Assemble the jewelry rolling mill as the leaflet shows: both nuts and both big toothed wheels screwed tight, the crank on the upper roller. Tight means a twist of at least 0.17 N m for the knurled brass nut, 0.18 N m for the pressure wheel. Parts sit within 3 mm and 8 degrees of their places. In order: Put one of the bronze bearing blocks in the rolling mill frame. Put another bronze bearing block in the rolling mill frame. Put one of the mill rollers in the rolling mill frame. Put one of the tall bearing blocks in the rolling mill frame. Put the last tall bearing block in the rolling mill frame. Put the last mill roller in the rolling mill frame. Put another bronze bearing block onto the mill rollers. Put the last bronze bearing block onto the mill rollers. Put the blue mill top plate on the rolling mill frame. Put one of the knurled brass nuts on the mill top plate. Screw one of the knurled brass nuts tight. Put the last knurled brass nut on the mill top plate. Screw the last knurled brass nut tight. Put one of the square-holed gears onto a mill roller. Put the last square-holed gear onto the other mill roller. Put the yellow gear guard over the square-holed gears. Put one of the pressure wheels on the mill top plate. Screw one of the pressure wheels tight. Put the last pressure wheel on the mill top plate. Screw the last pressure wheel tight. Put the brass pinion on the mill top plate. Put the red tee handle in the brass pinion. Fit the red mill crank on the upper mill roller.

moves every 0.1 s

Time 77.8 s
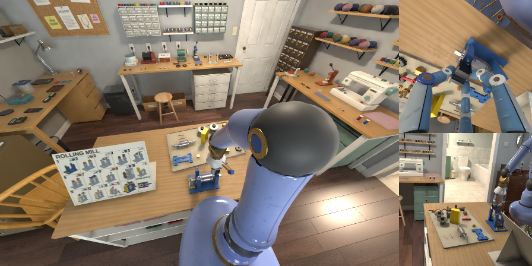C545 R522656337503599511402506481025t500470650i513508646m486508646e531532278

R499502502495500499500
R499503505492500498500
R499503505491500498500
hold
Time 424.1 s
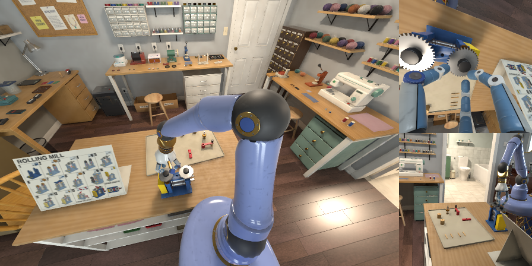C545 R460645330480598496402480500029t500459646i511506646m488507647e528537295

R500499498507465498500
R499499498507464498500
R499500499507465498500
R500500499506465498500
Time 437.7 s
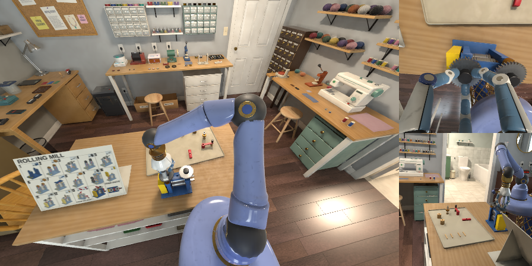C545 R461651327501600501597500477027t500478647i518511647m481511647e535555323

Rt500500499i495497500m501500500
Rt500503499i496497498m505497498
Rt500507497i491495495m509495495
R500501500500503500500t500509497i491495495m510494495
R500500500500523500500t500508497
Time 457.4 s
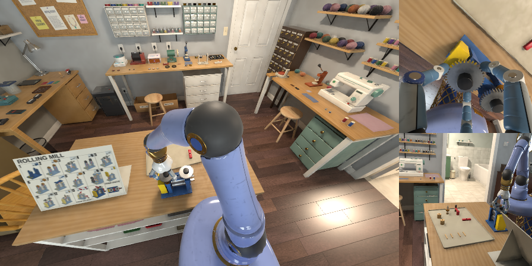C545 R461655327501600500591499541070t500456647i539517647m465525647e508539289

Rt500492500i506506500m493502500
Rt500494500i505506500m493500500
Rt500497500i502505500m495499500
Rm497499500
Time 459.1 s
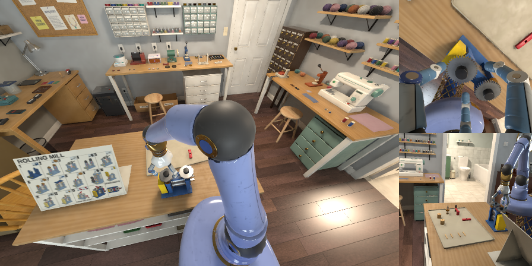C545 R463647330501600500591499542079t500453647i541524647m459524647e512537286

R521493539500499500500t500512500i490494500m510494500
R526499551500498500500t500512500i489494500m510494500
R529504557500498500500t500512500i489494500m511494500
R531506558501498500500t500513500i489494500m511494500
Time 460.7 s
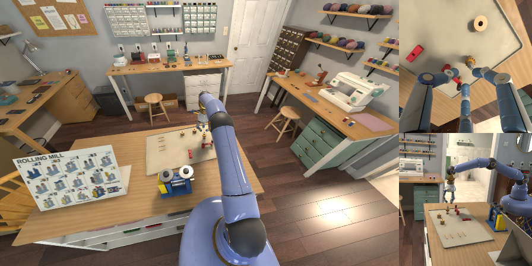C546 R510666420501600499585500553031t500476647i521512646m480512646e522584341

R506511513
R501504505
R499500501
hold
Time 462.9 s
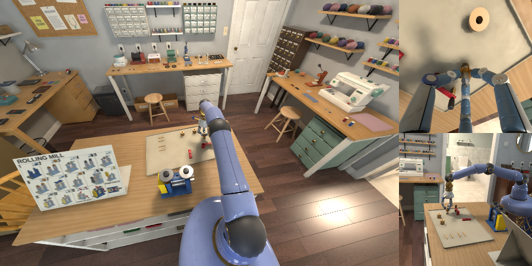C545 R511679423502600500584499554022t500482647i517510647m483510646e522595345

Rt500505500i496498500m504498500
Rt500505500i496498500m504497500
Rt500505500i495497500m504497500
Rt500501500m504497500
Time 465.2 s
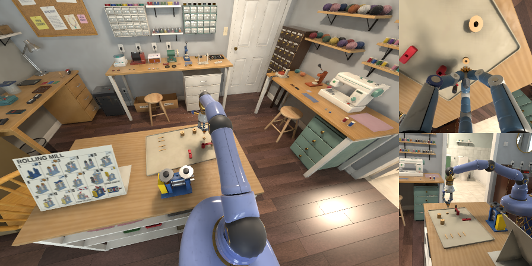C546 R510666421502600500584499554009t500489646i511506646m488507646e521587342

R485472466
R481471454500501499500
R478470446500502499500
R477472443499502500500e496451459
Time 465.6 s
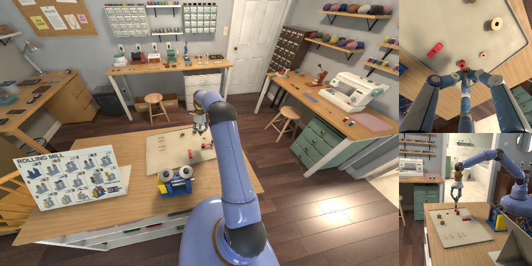C545 R502654403502600501585497553009t500489646i511506646m488507646e518563328

R477474442499502500500e498458459
R477476443499503499500
R475478441498503499500
R475481441498503499500
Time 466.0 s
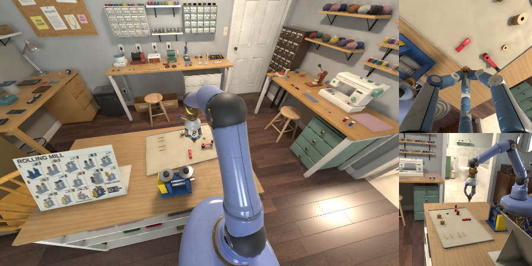C545 R492644378503600501587497550009t500489646i511506646m488507646e518546309

R476483441
R475485440499502500500
R475489440499503500500
R475494440
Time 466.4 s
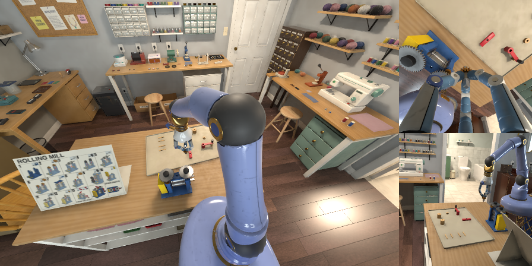C545 R482638353503600501589497546009t500489646i511506646m488507646e518537291

R475503441499502499500
R477512446
R484521462
R492523480
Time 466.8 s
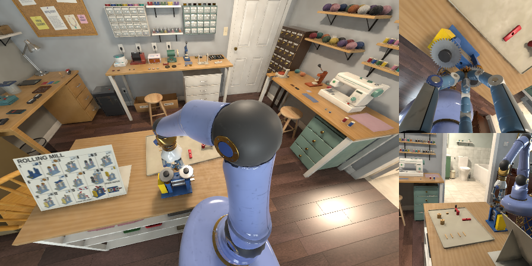C545 R474641332504600502589496545009t500489646i511506646m488507646e519535283

R497515493
R499505498
hold
hold
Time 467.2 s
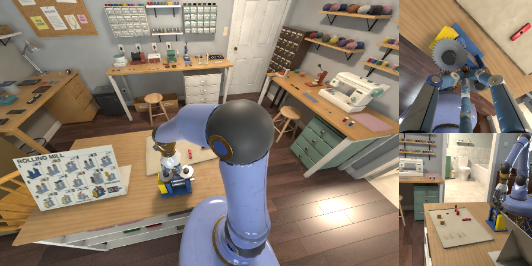C545 R472647329504600501589496545009t500489646i511506646m488507646e517535284

hold
R500501500499502501500
R500503501498502501500
R500506501i477488485m523485484
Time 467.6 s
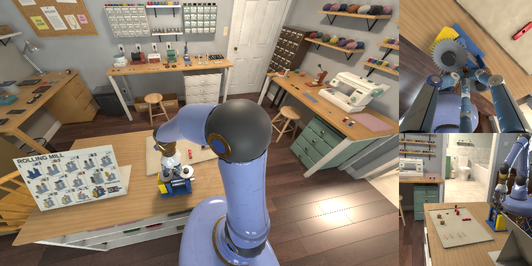C545 R472648329503600499590498543009t500489646i511506646m488507646e517535284

R500508500
R500508499
R500507500
R500505500
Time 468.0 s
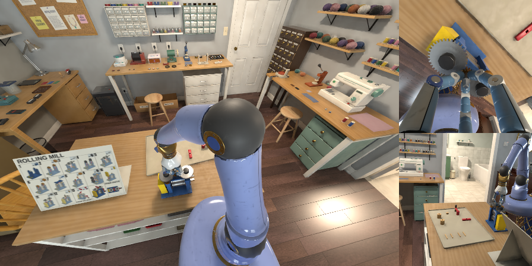C545 R472651329503600499590498543009t500489646i511507646m488507646e515536286

hold
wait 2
R500501500t500509496i488494494m512492493
Rt500499500i499500500m501500500
Ri501500500m499500500
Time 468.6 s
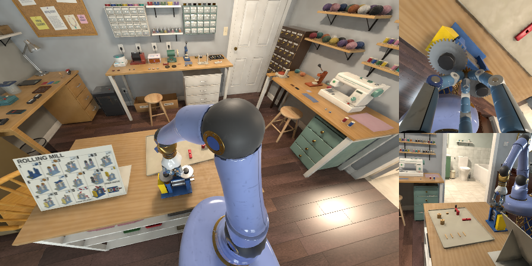C545 R472651329503600499590498543011t500488646i511507646m487507646e515536286

Rt500498500i501501500m499501500
Ri502501499m499501499
Rt500497500m498501500
Rt500491500i508504500m493504500
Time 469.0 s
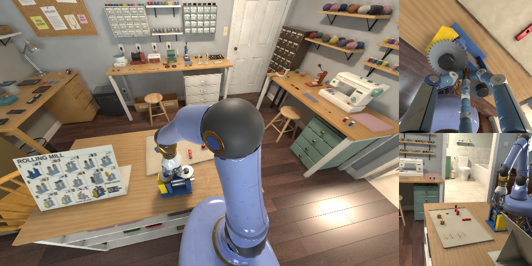C545 R472652329503600499590498543016t500486646i514508646m485509646e515536287

Rt500491500m493504500
Rt500493500i506503501m495503500
Rm498501500
hold
hold
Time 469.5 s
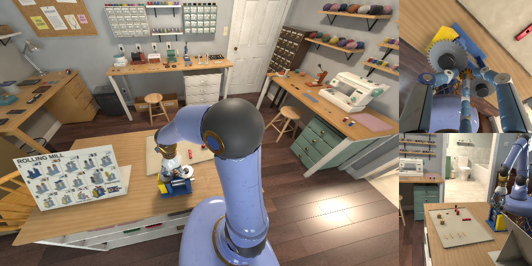C545 R472652329503600499590498543031t500477646i520512646m479512646e515536286

R500487500
R501476503
R506480518500502501500
R511492535499503501500
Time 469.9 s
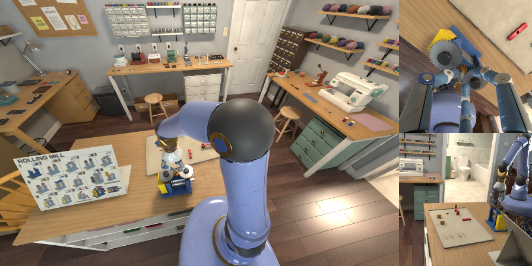C545 R474644334502600499591499542031t500477646i520512647m479512646e518535285

R514509548499504500500
R517523553500506500500
R518530554501508501500
R518533553502509501500
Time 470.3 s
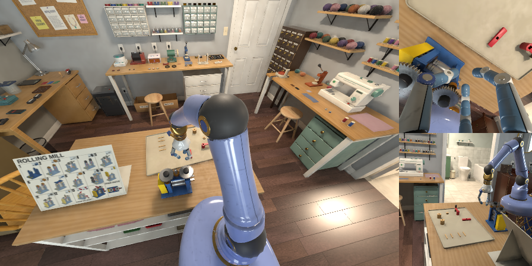C545 R481654356501600497594499533031t500477646i520512647m479512646e514542299

R517536551502508501500
R516537549501508501500
R515539547501508502500
R514540544502506501500e502534539
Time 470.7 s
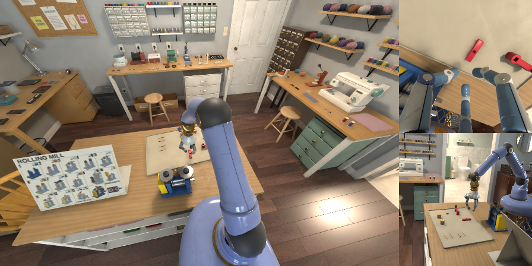C545 R487668375500600497597501523031t500477646i520512647m479512646e511555318

R510535532502504501500
R506528519
R502516508
R500505502
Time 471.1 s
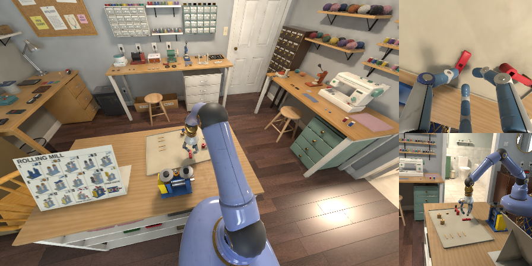C545 R490680385499600498598501519031t500477646i520512647m479512646e512565327

hold
hold
Rt500486500i493496501m506496501
hold
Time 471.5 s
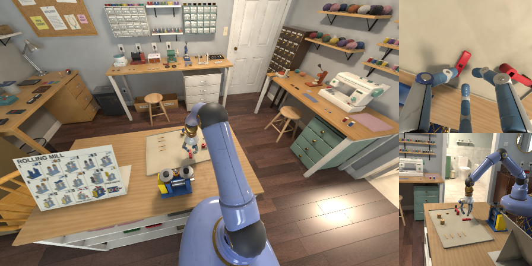C545 R489680385499600499598501519033t500470647i518511647m481511647e512564327

Ri493496500m507496501
Ri495497499m506497499
hold
hold
hold
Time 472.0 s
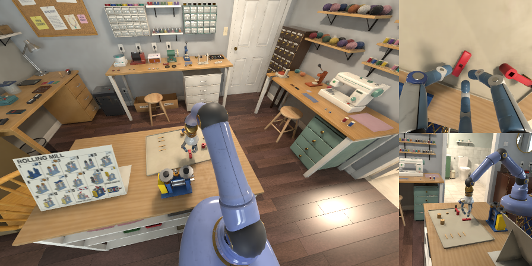C545 R489680385499600499598501519028t500463646i512507647m488507647e512564327

hold
hold
R500507501
R501515502501500499500
R501520501
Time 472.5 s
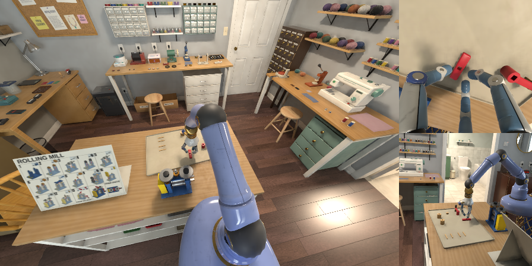C545 R490683385500600499598500520027t500463646i512507647m488507646e511566329

R500520500
R499516500
R498511500
R498506499
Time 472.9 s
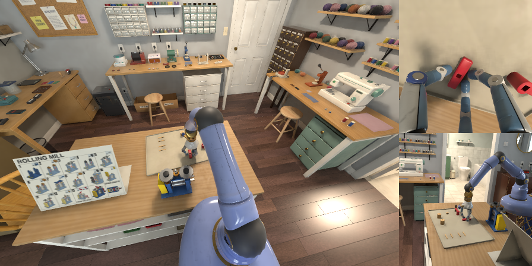C545 R489691385500600500598500519027t500463646i511507646m488507646e509570331

hold
hold
Rt500502500i498499500m501499500
Rt500504500i496498500m503498500
Rt500504500
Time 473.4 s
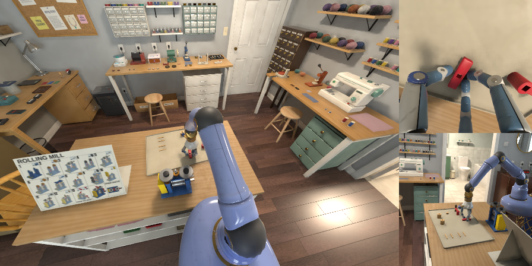C545 R489691385500600500598500519024t500464646i510506646m489507646e509571331

Rt500504500i497498500m503498500
R500501500t500504500i497498500m503498500
Rt500504501i497498501m503498501
Rt500504501i497498501m503498501
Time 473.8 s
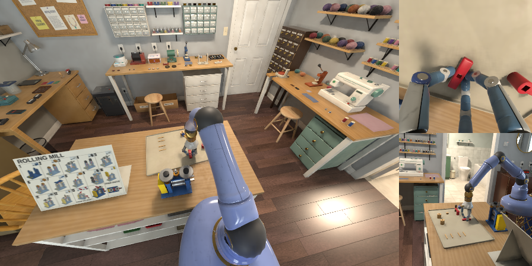C545 R489691385500600500598500519015t500469647i506504647m492504647e509571331

Rt500501500i497498500m504498500
Rt500505498i494497496m506497496
Rt500514494i484491488m516491488
Rt500523490i475486478m525486479
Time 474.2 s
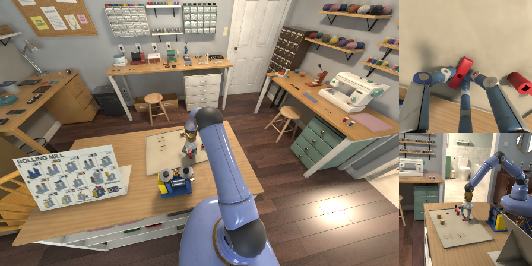C545 R489691385500600500598500519011t500472646i505502646m494503646e509570331

Rt500524489i473485477m527485477
hold
hold
Rt500522490
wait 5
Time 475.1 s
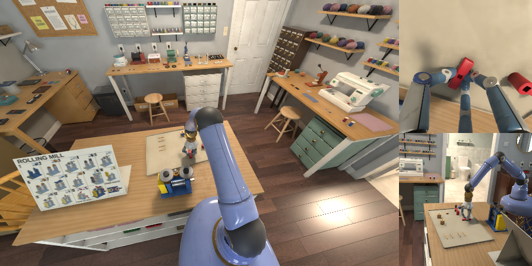C545 R489691385500600500598500520009t500473646i504502645m494503645e509571331

R500488500
R500476500
R500470499
R500473500
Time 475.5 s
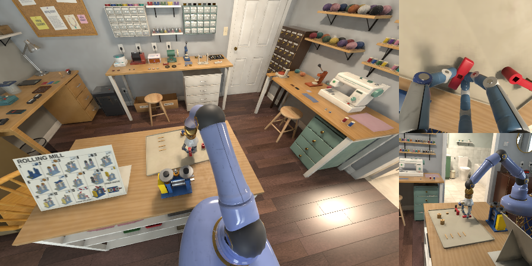C545 R489683385500600500598500520009t500473646i504502645m494503645e510566328

R500483500
hold
hold
hold
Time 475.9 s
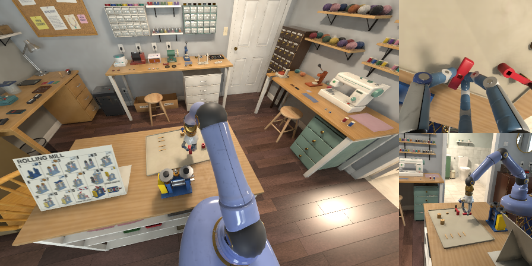C545 R489678385500600500598500519009t500473646i504502645m494503645e511563326

R499488494
R497475486
R494465475500501500500
R492461467
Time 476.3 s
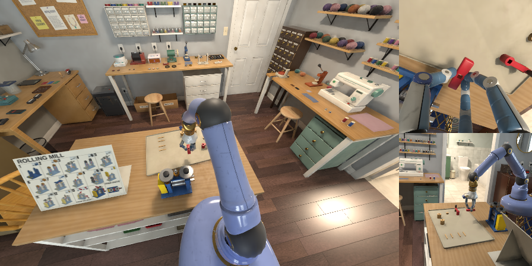C545 R487667377500600500598500519009t500473646i504502645m494503645e511556319

R490461462
R490462459
R489463457
R489465456498501499500
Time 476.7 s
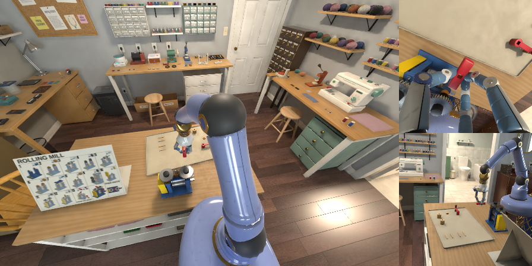C545 R483651359500600501598500518009t500473646i504502645m494503645e514543302

R489468455
R488470453
R488474451
R488481452
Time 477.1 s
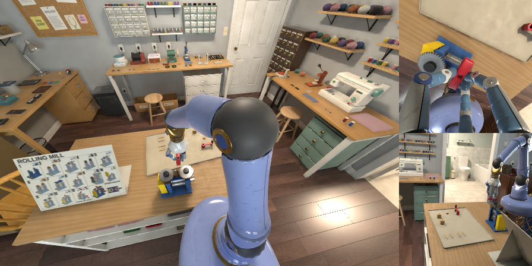C545 R479640342500600500598500518009t500473646i504502645m494503645e519535285

R491495461498501500500
R493508473
R496509486
hold
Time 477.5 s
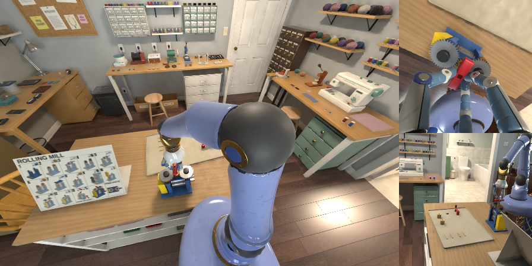C545 R476641329500600499599500517009t500473646i504502645m494503645e521533279

hold
hold
hold
R501503500500499501500
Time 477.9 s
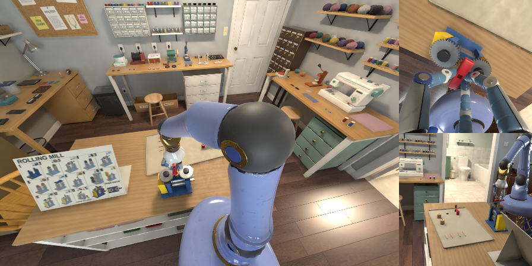C545 R476641329500600499599500517009t500473646i504502645m494503645e521533279

R501506499500499502500
R501507499
R500507499
R500507500
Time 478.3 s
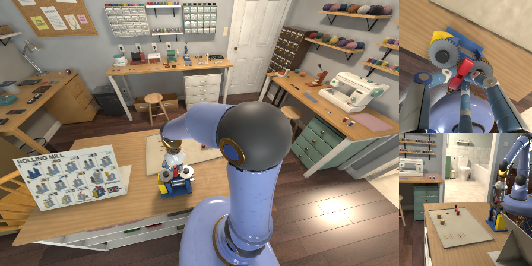C545 R476644329499600498598502518009t500473646i504502645m494503645e521534280

R500506500
hold
hold
hold
R500504500
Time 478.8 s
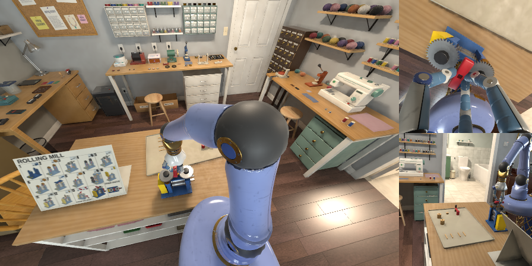C545 R476645329499600499598502518009t500473646i504502645m494503645e520534281

R500508500
R500506500
hold
hold
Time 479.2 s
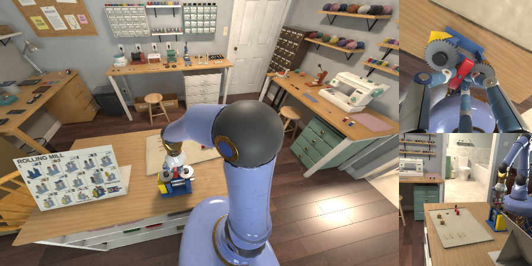C545 R476647329499600499598502518009t500473645i504502645m494503645e519534282

Rt500502499i490495493m509495494
Rt500488500i507504501m494504501
Rt500486500
Rt500486499
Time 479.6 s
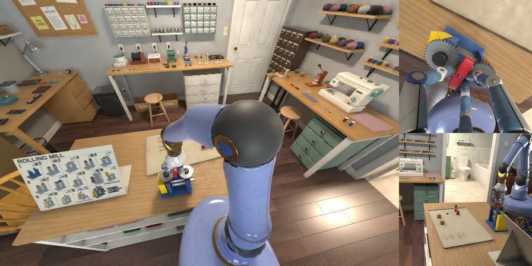C545 R476648329499600499598502518024t500462646i509505646m490506646e519534282

Rt500497500i504503501m497502501
Rt500505501
hold
Rt500503501
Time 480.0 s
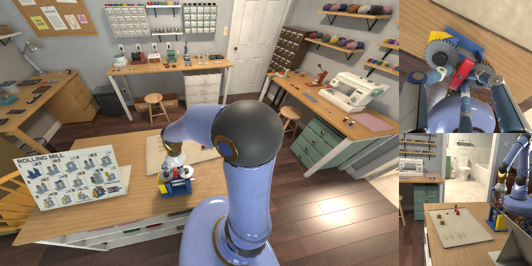C545 R476648329499600499598502518026t500463646i512507646m489507646e519534282

hold
Rt500499500
Rt500499500
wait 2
R501499500
R502496501
R502486504
